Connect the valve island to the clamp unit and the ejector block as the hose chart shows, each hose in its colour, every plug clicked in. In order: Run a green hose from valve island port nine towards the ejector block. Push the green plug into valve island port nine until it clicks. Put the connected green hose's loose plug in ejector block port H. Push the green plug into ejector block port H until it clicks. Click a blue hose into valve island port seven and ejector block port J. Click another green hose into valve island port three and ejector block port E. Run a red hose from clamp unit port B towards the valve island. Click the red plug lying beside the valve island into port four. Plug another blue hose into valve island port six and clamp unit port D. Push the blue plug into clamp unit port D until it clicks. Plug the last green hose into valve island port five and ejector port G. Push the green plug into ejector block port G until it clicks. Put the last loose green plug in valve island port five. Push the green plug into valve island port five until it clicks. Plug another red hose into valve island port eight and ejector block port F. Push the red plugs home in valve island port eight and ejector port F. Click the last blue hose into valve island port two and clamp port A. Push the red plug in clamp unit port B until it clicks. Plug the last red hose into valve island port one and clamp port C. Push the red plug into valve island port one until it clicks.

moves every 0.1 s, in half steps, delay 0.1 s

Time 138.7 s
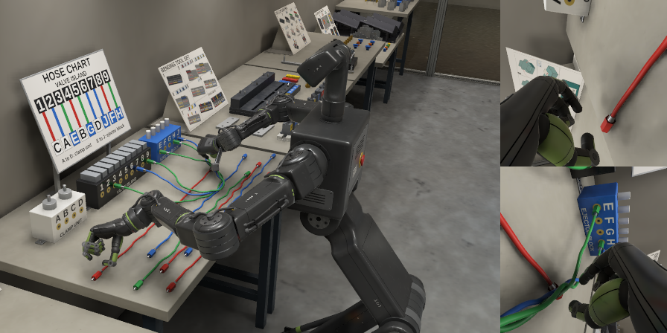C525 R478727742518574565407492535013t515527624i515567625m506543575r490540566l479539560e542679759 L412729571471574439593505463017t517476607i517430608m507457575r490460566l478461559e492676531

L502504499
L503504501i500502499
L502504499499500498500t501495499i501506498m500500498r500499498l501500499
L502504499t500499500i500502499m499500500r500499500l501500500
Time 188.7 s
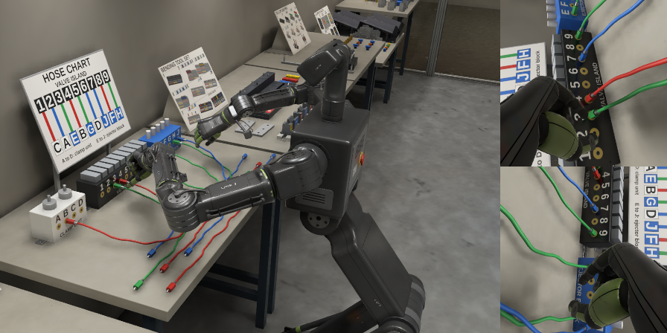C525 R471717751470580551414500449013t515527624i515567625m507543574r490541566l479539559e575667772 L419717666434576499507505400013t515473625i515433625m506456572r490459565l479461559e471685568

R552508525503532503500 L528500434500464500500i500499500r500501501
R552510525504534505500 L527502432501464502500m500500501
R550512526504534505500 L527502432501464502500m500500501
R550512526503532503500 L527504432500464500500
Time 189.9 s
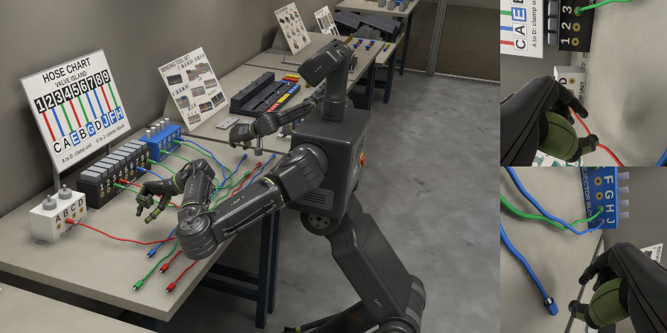C525 R505726770505575566402493516013t515527624i515567625m507543574r490541566l479539559e591671771 L437722620453574453576507435014t515474625i515432625m506456574r490460566l479461560e481691550

R518504508502510499500 L528518427500466500500
R510502503 L524516435500468500500
R504500499500502500500 L522514445500472500500
L517510459500480500500
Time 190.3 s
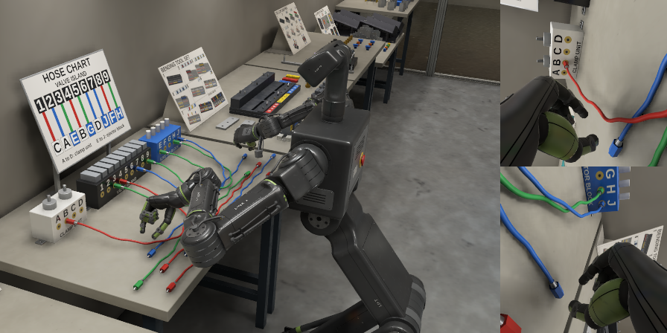C525 R508727771510574566403492523013t515527624i515567625m507543574r490541566l479539559e591671771 L442725605465575443589508456014t515474625i515432625m506456574r490460566l479461560e485693545

L511506472498488501500
L505502485497494499500
hold
L502498499500498500500
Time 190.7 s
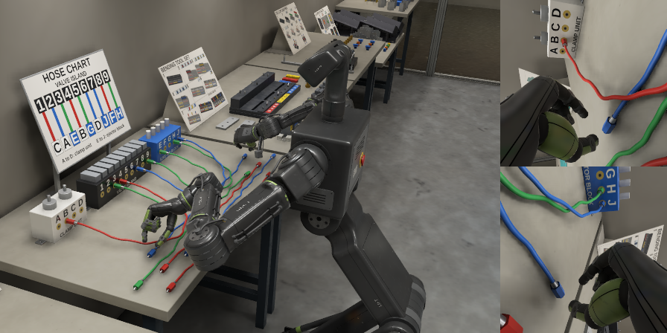C525 R508727771510574566403492523013t515527624i515567625m507543574r490541566l479539559e591671771 L445727600470574440593508463014t515474625i515432625m506456574r490460566l479461560e486693544

L502498499
hold
R502498499t500501500i500499500 Lt500499500i500501500
R500510500500502500500 L499510498
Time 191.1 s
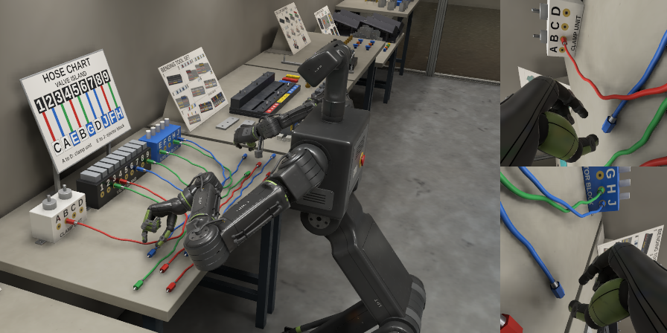C525 R508727771510574566403492523013t515527624i515567625m507543574r490541566l479539559e591671771 L445727600471574440593508464014t515474625i515432625m506456574r490460566l479461560e486693544

R500522500500504500500i499500500 L499522498500496500500t500498500
R500532500503504501500t500505499i500496499m500500499r500500499e481508501 L499532498t500499500i500501500e500508506
R500534500503504501500t499500500i500499500m499500500r500499500 L501534497500496500500i500501500
R500530500 L501528497
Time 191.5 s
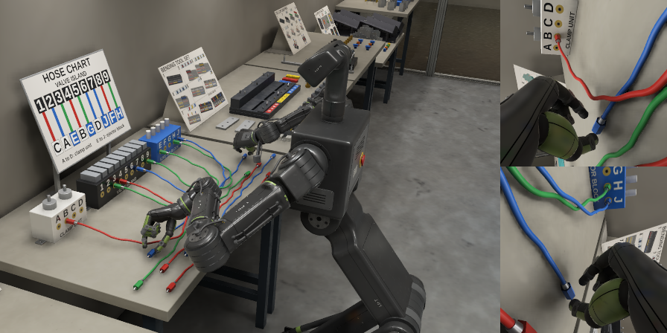C525 R508733772511574567404492526009t515530624i515564625m506543574r490540565l479539559e588673771 L444733600472574439594508466012t515472625i515433626m506456574r490460566l479461560e487695545

R502522499t500498501m500500501r500500501 L502522499
R502510499t500499500 L502510499
Lt503500500
Rt503498500 Lt504501500
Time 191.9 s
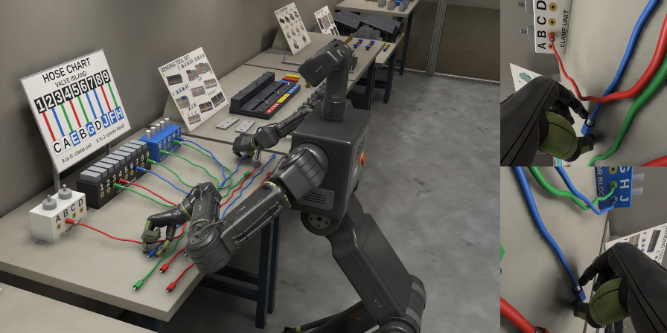C525 R508736772511574567404491526010t512529624i516565625m506543574r490540566l479539559e587674771 L444735600472574439594508467011t512471624i515434626m506456574r490460566l479461560e487696545

Rt504503501i500496500 Lt504496500i500505500
Rt503503501
Ri500495500 Lt503496501i500506500
Rt503505500i500495500 Lt503496500i500506500
Rt503506500i500495500 Lt504495500i501506500
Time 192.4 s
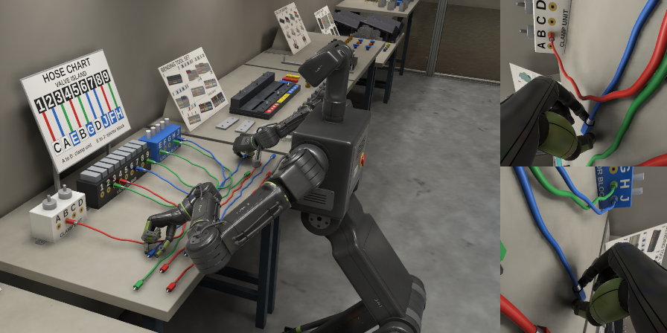C525 R508736771512574567404492526006t512531624i516561625m506543574r490540566l479539559e587674771 L445735600472574439594508467006t512469624i515439626m506456574r490460566l479461560e487696545

Ri500495500 Lt504494500i501506500
Rt504504499i501497499 Lt503499500
Rt505510497i502491497m500500498r500500498l500500499 Lt503493498i501509497m500500499r500500499l500500499
Rt505516495i503485494m500500497r500500497l501500497 Lt504487496i503515494m500500497r500500497l500500498
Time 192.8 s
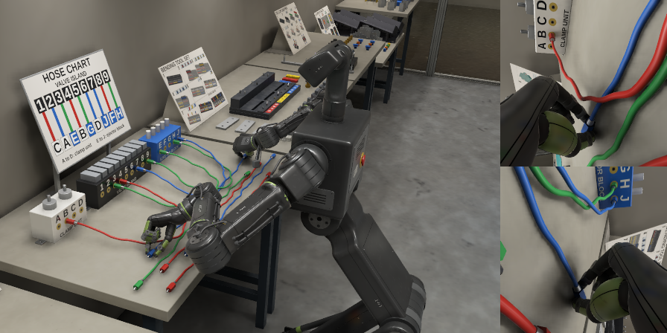C525 R508736772512574567404492526003t512533625i516559626m506543574r490540566l479539559e587674771 L444735600472574439594508467003t512467625i516442627m506456574r490460566l479461560e487696545

Rt505518494i503483493 Lt505481494i504518492l501500497
Ri503482493m500500497r500500497 Lm500500497r500500497
Rt504517494m500500497r500500497l501500497 Li503519493m500500497r500500497l501499497
Rm500500497 Lt503483494m500500497r500500497
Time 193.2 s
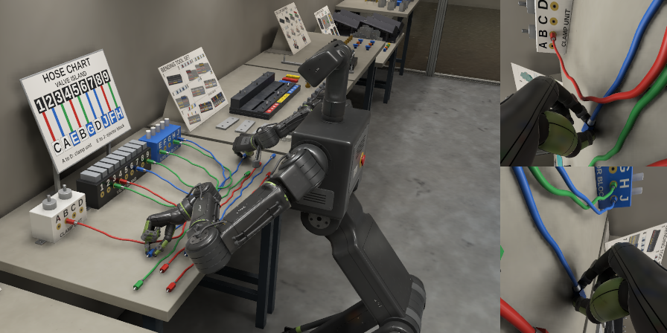C525 R508736772511573567404491526001t513535624i517558625m506543571r490540563l479539557e587674771 L444735600472574439594509467001t513466624i518443626m506456571r490460563l479461557e487696545

Rm500500497r500500497 Lm500500497r500500497l500500498
Rm500500497r500500497l500500498 Li500519492m500500497r500500497l500500498
hold
Rm500500497r500501497l500501498 Lt505483494m500500497r500499497l500499498
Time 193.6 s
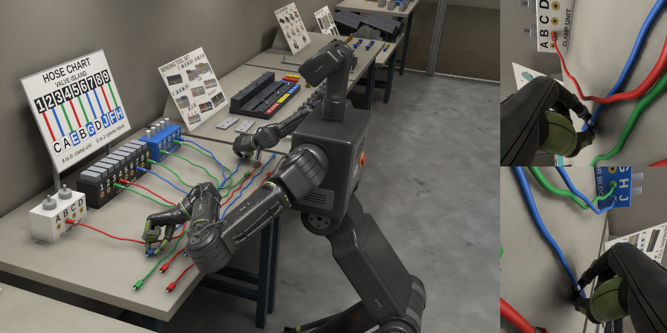C525 R508736772511573567404491526001t513535624i517558626m507543567r491540559l479539553e587674771 L444735600472574439594509467001t512466624i517443626m506456567r490460559l479461554e487696545

hold
R501502497t504519493i503480492m500500497l500501499 L501502497t506480493i504520491m500500497
R501488497t504520493i503479491m500501498r499501499l500501499 L501488497t505478492i504522490m500499498r499499499l500499499
R500474494i502478491 L499470498499502498500
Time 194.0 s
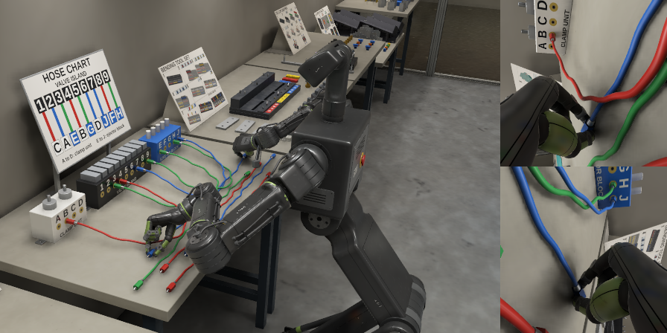C525 R508735772511573567404491526000t513535624i520558626m507544564r491541557l479540552e587673771 L444735600472574439594508467001t513466624i516444626m507456564r490459557l479460552e487696545

R487454483499492498500i499479490m500501499r499501499l500501499 L491450505498512501500t504481493i503519492m500499499r499499499
R475440473502482499500t506513496i497485494r500502499 L485440512497522503500t504487496i501512495r500499499l500499499
R461444459504472499500t508509498i500491497 L480444516497530503500t504489497i501510496r500498499
R451454450506468500500 L477454517496536501500
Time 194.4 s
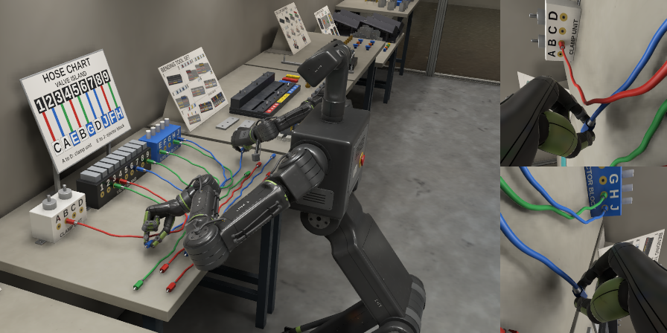C525 R503726768506573568402492517001t510534624i516557625m507545563r490542556l478541551e586671772 L442725602465573441590508456002t513467624i516443626m507455563r490458556l478458551e486690543

R447458445506464500500 L474460521496538501500t504488496i502512496
R446458448504464500500t504511497 L474462521497538503500t503485495i502514495
R446460448504464499500t503514496i501489496e471484503 L473464519497538503500t504483494i503516494
R446460448506464498500t503516495i502486495 L473464519497538503500t503481494i503518493
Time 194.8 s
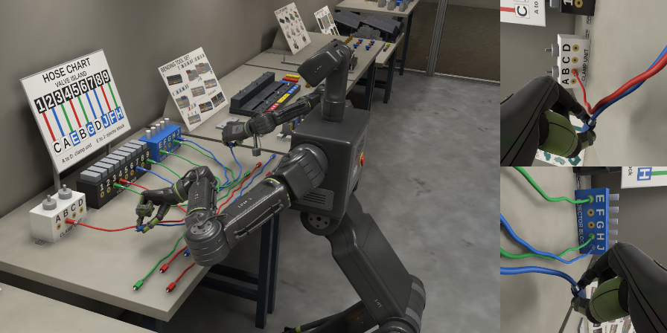C525 R491717757488570570401492491003t514533625i516557626m507545563r490543556l478541551e580670772 L435717607449571451574507433002t513467624i516443626m507455563r490457556l478458551e488684538

R447462450506464500500t503518494i502484494 L473468519496536501500t504479493i504520492e509468479
R444464449504464500500t504520493i503482493 L472470521496536501500t504477492i503522491
R443468447502464499500t504522492i503480491 L470474522498538501500i500522490
R439474446501464497500i504479491 L468478523500538500500t507481492i495522489
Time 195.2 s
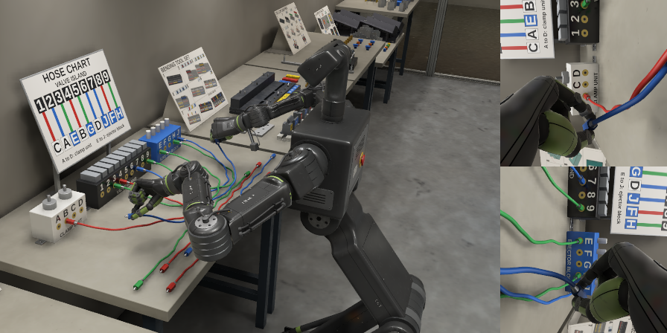C525 R478710746470568567407494464002t513534624i516557626m507545563r490543556l478541551e572667771 L428711612437569465553505415000t510463623i523444626m507455563r490457556l478458551e489678534

R436482445501464497500 L465482522499538498500t511481493i500523489
R431488443499464498500i504480491 L464488524499538498500
R426496441499464496500 L461492526499538498500t511478492i502521490
R424504441497466497500 L459498526499536498500
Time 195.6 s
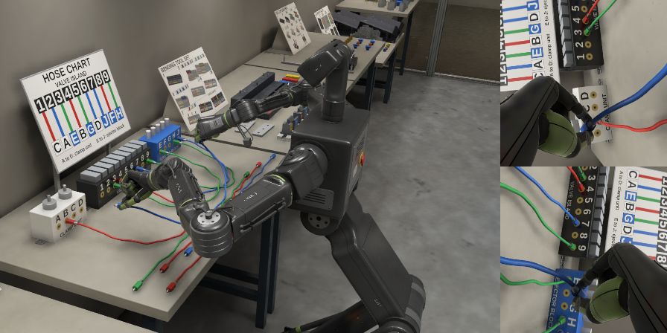C525 R463707734455569557419496441001t512534624i516557625m507545563r490543556l478541551e560666769 L420708618430569483527504404001t512466624i517444626m507455563r490457556l478458551e489676534

R421510440496466495500e431490475 L457502527500536496500
R421514440496466495500e429484471 L457506527500538494500
R420514441496464495500e426486464 L454508531500538494500
R422516442495466493500e427486460 L454512531500538494500
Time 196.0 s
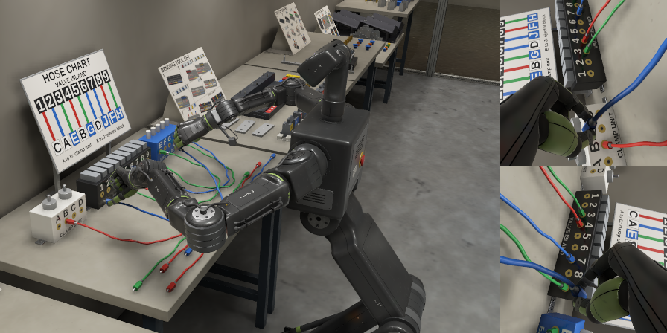C525 R445710720445572543437498423001t512534624i516556625m507545563r490543556l478541551e544664762 L410710625431572502501503400001t514466624i519444626m507455563r490457556l478458551e484675540

R422514442493466494500 L452510531500536496500
R423518444494466496500 L454518531500536494500
R428518452497472497500 L456520532500534496500
R442524466497478497500 L461526528499528496500
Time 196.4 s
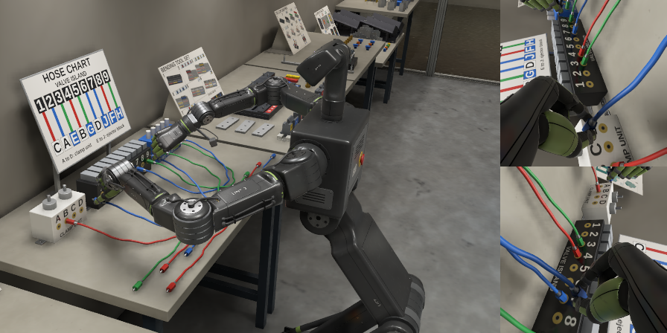C525 R427714707440576526457497410001t512534624i516556625m507545563r490543556l478541551e529662751 L399713632438576519475504403001t514466624i519444626m507455563r490457556l478458551e476679552

R466528483497486499500 L473528519499518498500
R484526498 L485524512t505484495i499515494
R499514503 L496514506t505489497i498510496
Rt506520493i503483493
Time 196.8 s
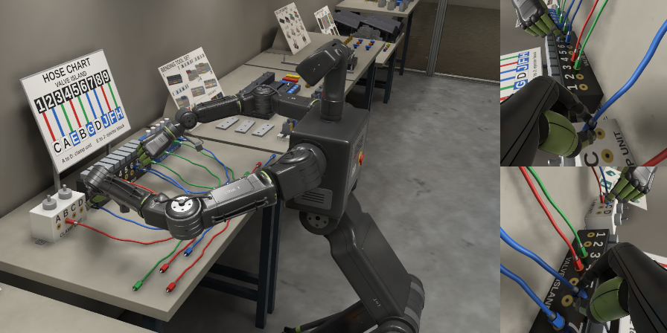C525 R419720704439577520464496407001t512534624i516556625m507545563r490543556l478541551e524668746 L394719636441577526464504407002t515467624i517444626m507455563r490457556l478458551e473682560

R504498500t505514496i502489496 Li502509497
Rt504511497i500492497l500501500 Lt502488496
hold
Lt500488497i501510497
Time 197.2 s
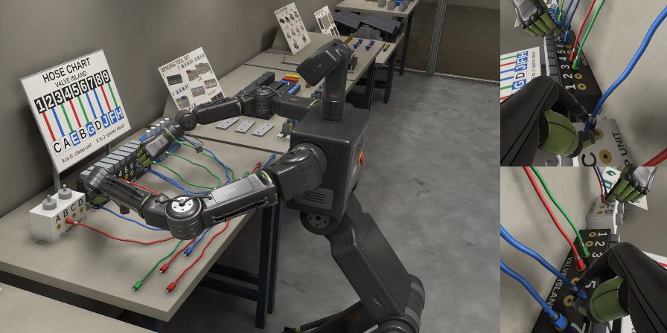C525 R419720704439576520464496407002t513534625i516558625m507545563r490543556l478542551e524668746 L393720636441576526464504407003t517467625i517443626m507455563r490457556l478458551e473682560

Ri502490497
L503496503
hold
hold
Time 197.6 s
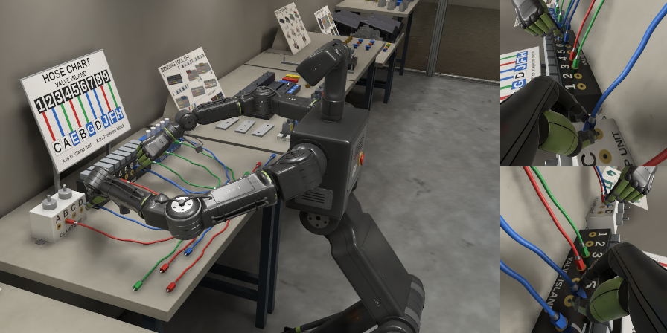C525 R419720704439576520464496407002t514534624i516558626m507545563r490543556l478542551e524668746 L393720636441576526464504407002t516466625i516442626m507455563r490457556l478458551e473682560

Lt500489497i502512496
hold
hold
Rt501510497
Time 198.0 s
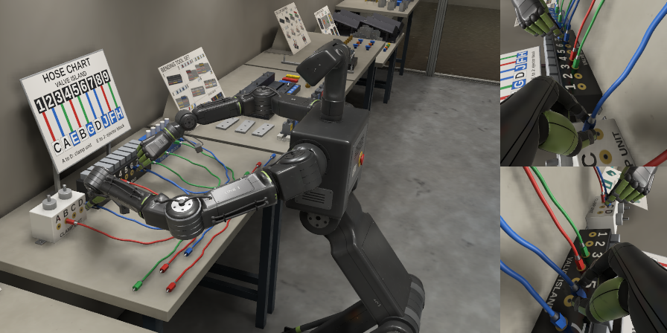C525 R419720704439576520464496407002t514534624i516558626m507545563r490543556l478542551e524668746 L393720636441576526464504407002t515466625i516442626m507455563r490457556l478458551e473682560

hold
hold
hold
Lt500489496
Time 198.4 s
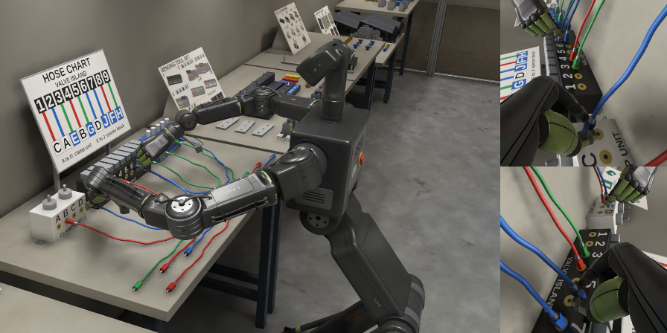C525 R419720704439576520464496407002t513534624i516558626m507545563r490543556l478542551e524668746 L393720636441576526464504407002t515466625i516442626m507455563r490457556l478458551e473682560

hold
R503500501499500496500 L503500501499504498500
R501504502497500493500 L502504499499508496500
R498512501495502487500 L500510500498512494500
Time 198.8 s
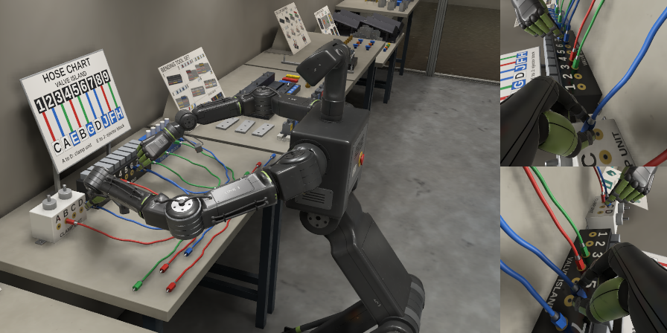C525 R419720704440578520464496407002t513534624i517557626m507545563r490543556l478542551e524669745 L393720636442577527463504407002t513466624i516442626m507455563r490457556l478458551e472682562

R494518502494502483500 L498518501498516494500
R496520501495502487500 L498522501499514496500
R499520503497500493500 L498522501499508496500
R497512503499500496500 L497512503
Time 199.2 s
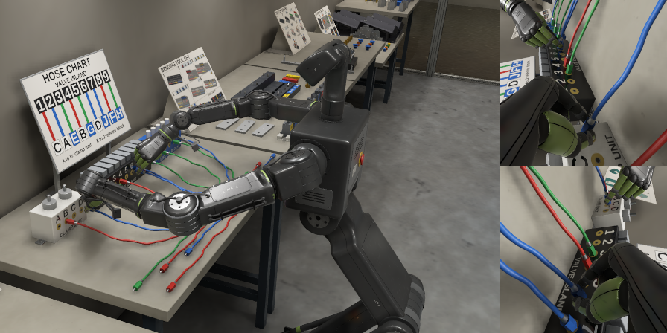C525 R418725704448584518463496407002t513534624i517557626m507545563r490543556l478542551e521672741 L393725636448579531454505411002t513466624i516442626m507455563r490457556l478458551e470683568

R495504504 L495502504
R493498505 L493496505
R491496505 L493496505
R491498505 L491496505
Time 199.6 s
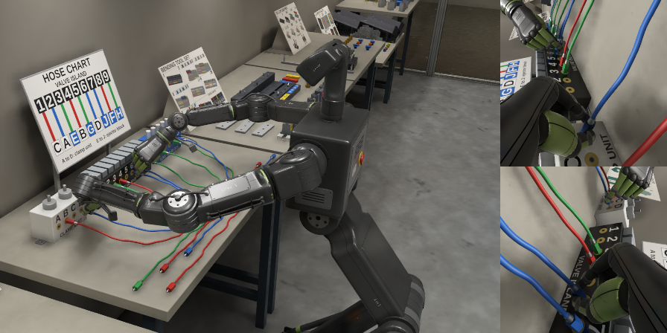C525 R416726705450585517463496407001t513534624i517557626m507545563r490543556l478542551e519673739 L391726637449580532453505412002t513466624i516442626m507455563r490457556l478458551e469683572

R494498507 L493496503
Rt500512496i501488496 L495496504t500489497i502513495
R498496505t500515495i502486495 Lt500487496i502516494
Rt500517494i502484493 L499498503t500484495i503517493
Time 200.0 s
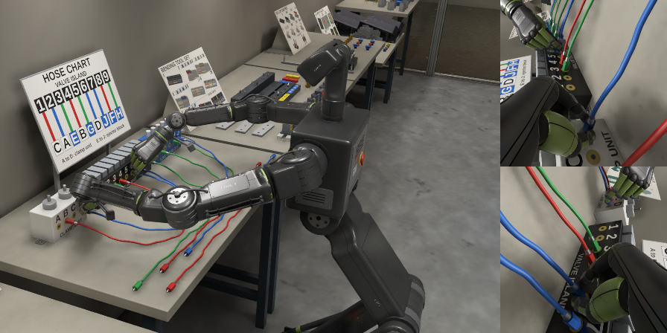C525 R415726705450585517463497407002t514534624i516557626m507545563r490543556l478542551e518674738 L390726637449580532453505412002t514466624i516443626m507455563r490457556l478458551e468683574

Rt501519493i503482492 Lt501481494i504519493
Rt501521492i503480491 Lt501479493i504521492
Rt502522491i504480491 Lt501477491i502522490
Lt502477491
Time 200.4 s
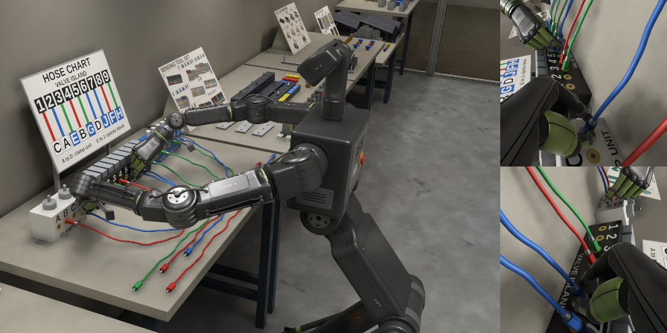C525 R415726705450585517463497407002t513534624i516557625m507545563r490543556l478542551e518674738 L389726637449580531454505412001t513466624i518444626m507455563r490457556l478458551e468683574

Rt502522492 Lt503478492
hold
hold
L501500508
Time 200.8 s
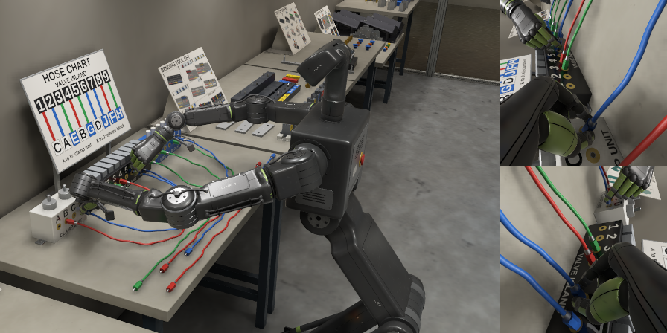C525 R415726705450585517463497407002t513534624i516556625m507545563r490543556l478542551e518674738 L389726637449580531454505411001t512466624i519445626m507455563r490457556l478458551e468683574

L500502511t505475490i501523489
L496502512
L494500513
L494498511
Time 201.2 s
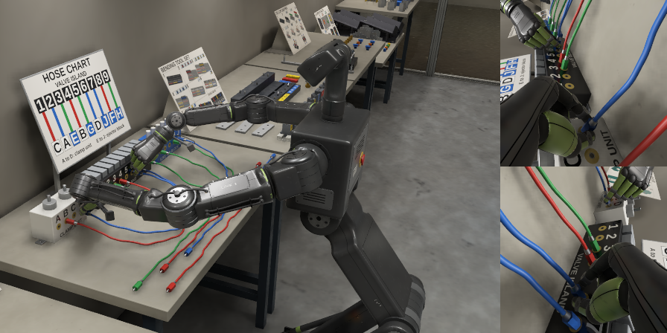C525 R415726705450585517463497407002t513534624i516556625m507545563r490543556l478542551e518674738 L389727637449580531454505412002t514467624i517445626m507455563r490457556l478458551e468683576

L493498509
hold
hold
hold
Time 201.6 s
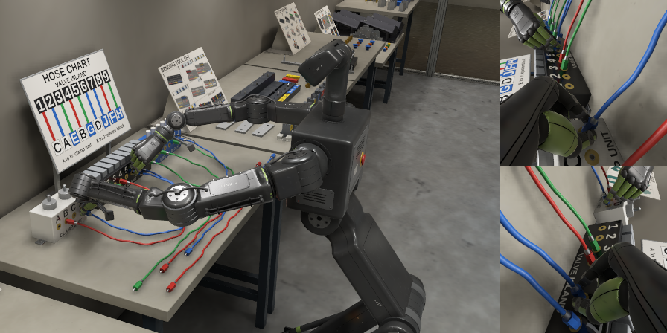C525 R415726706450585517463497407002t513534624i516556625m507545563r490543556l478542551e518674737 L389727638449580531453505412002t515467624i517445626m507455563r490457556l478458551e468683577

L500494506
L503490507
L497492510t501474490
L489496511
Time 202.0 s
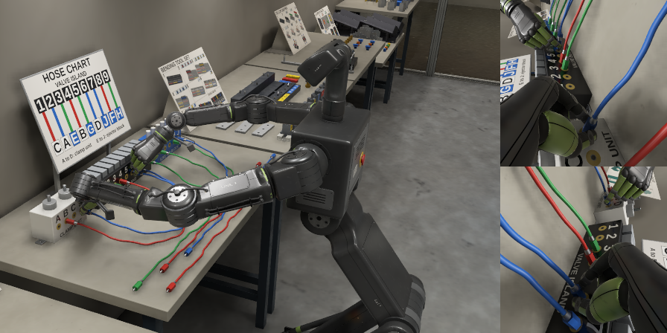C525 R415726706450585517463497407002t513534624i516556625m507545563r490543556l478542551e518674738 L389726638449580531454505412002t516467624i517445626m507455563r490457556l478458551e468682576

L489496511
Lt499474490
hold
hold
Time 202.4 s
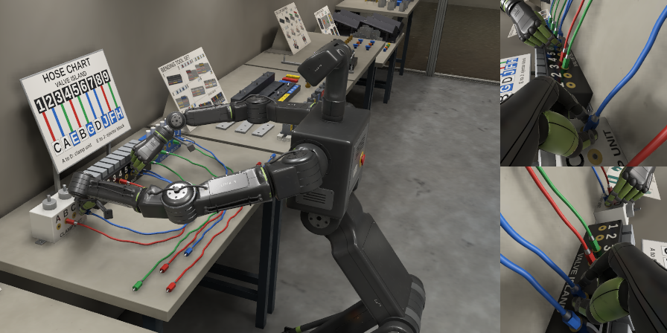C525 R415726706450585517463497407002t513534624i517556625m507545563r490543556l478542551e518674738 L388726639449580531453505412002t517467624i517445626m507455563r490457556l478458551e467682578

R496500506t502526490i504477490 L500494504t498471487i505526487
R491500510t503530487i505474487 L502492506t498469486i505528486
R484500515i505473486 L494492507501500502500t498468486i505528485
R479498519t503531486 L485492510t499469486
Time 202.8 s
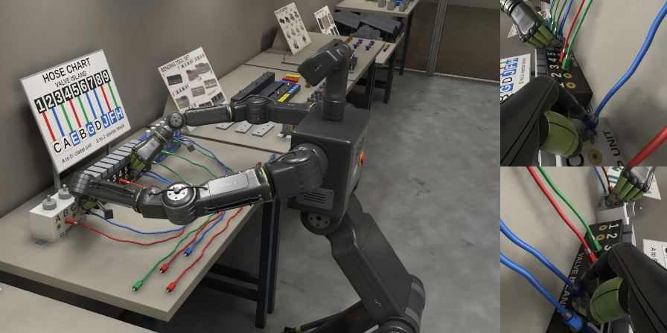C525 R415727706450585517463496407001t513534624i516556625m507545563r490543556l478542551e517675736 L388726638449580531454505411002t516467624i516445626m507455563r490457556l478458551e467682578

R479496519t502530487 L483492511i505529485
R479496519t505530487 L481492512t498469486
R483500517 L483496511t502470487
R483502517 L483498511
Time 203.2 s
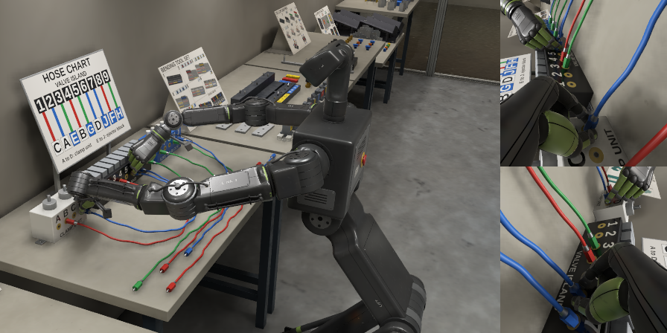C525 R413726706450585516463496407001t516535624i517557625m507545563r490543556l478542551e516675733 L387726638450581531453505412001t518466624i517444626m507455563r490457556l478458551e467680583

R485504516 L485502510
R487506516
R489504515 L490502508
R490502514 L494500507
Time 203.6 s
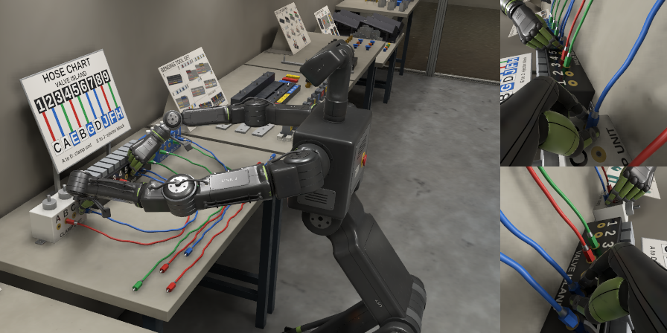C525 R413726706450585517463496407001t517535624i517557625m507545563r490543556l478542551e516676733 L387725639449580531453505412001t521466624i517444626m507455563r490457556l478458551e466680584

R498502511 L500500504
R505500509 L509498501
R510500505 L513498499
R511500502 L515496501t499473489i504527487
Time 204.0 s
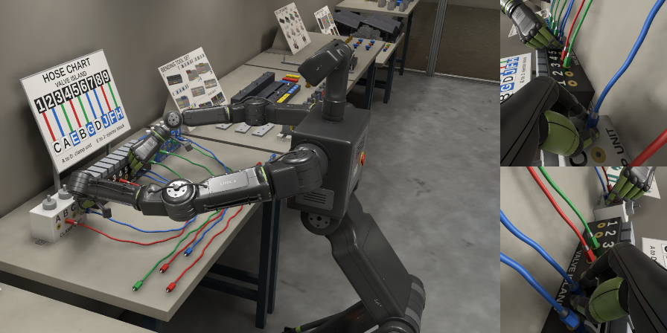C525 R413726706450585517463496407001t516535624i516557625m507545563r490543556l478542551e517675736 L387726639448580531454505412001t519466624i517444626m507455563r490457556l478458551e467682578

Lt500477491i504523489
Lt501474489i504526487
Lt502470487i505528486
Lt503469486i506529485
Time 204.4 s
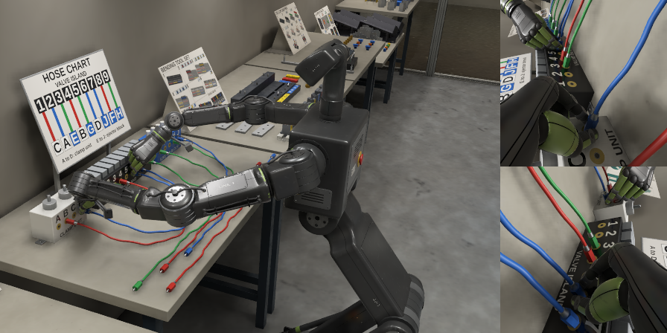C525 R413727706449584517463496407001t515535624i516557625m507545563r490543556l478542551e518675737 L387726639448580531454505411002t518467624i516444626m507455563r490457556l478458551e468683576

Rt504523491i504478490
R505498502t501508498i501492498 L505496502
R503498501t500499500i500501500 L499496503
R504498500t500497500i500503500 L495496504
